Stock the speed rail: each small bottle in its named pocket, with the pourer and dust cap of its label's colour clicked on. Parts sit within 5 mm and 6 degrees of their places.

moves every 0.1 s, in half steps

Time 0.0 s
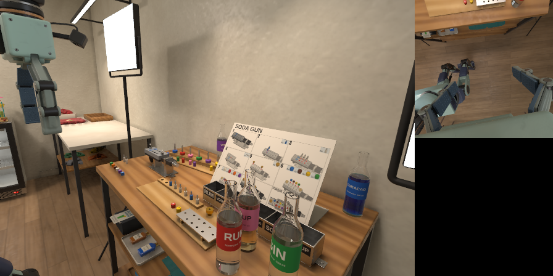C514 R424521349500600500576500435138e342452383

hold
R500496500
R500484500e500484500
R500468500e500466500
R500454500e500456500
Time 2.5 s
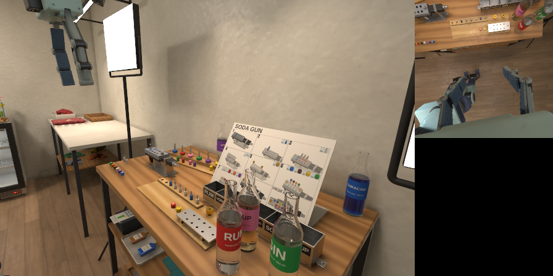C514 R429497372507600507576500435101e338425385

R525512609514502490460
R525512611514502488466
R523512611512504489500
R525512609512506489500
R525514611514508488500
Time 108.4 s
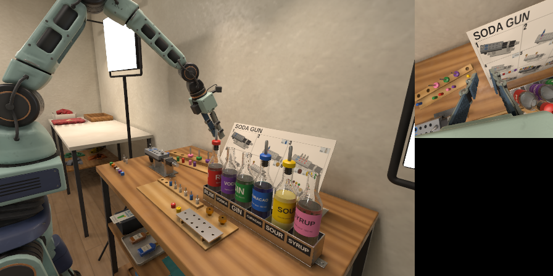C514 R514549467540587529558500419033e421438415

R478552592502490500500
R480554590502490500500
R482554592500490500500
R479556594500492500500
R482558592500492498500
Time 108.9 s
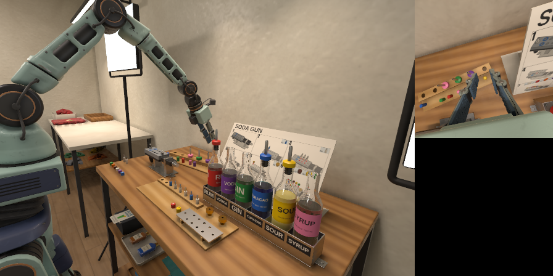C514 R508563492537587532566500425033e426449431

R484558589502492498500
R486550575502494500500
R489538557502496500500
R493518529
R499504508
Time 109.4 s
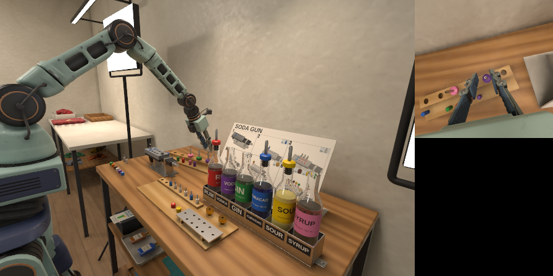C514 R504577512535587535570500428033e427460442

hold
R500500500500498500500
hold
R500500500
R500502498
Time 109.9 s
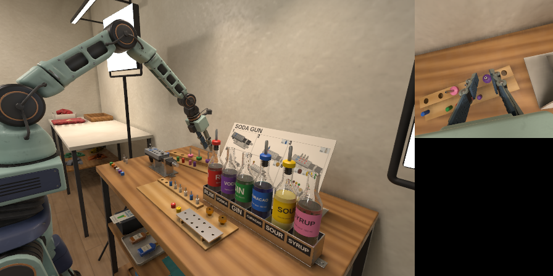C514 R504576512535587535570500429033e428460442

R500516500
R500536500
R500548500
R500548500
R500542500
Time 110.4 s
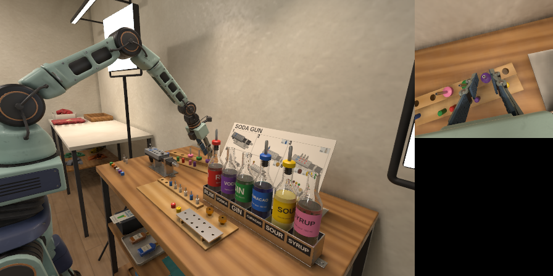C514 R504585512535587535570500429033e431465444

R500530500
R500518500
R500506500
hold
R500500500500500500466
hold
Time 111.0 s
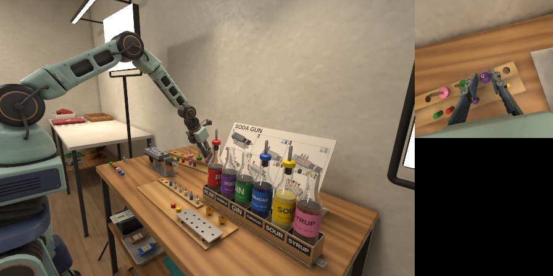C514 R504590512535587535570500429033e432468445

hold
hold
hold
hold
hold
